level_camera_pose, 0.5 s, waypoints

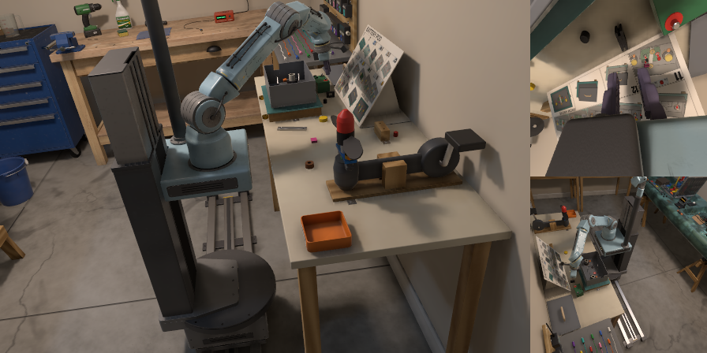R 197 601 1767, 16 99 -4, 24 0 97, 23. Base. Camera 1539, -6 52 85, 99 11 0
R549650692516599496524500597023 B500500500

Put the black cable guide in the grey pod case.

R551674691517599499508500600023
